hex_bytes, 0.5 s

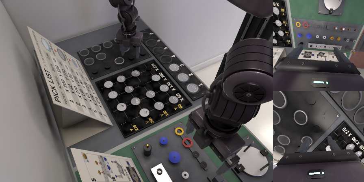R -44 682 764, 0 100 0, 96 0 -29, 64. L 161 506 211, 0 100 0, 47 0 -88, 110. Base. Camera 742, -2 79 62, 100 2 0

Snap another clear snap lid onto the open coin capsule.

7A92398198008008006BE800800800800800800000800800800
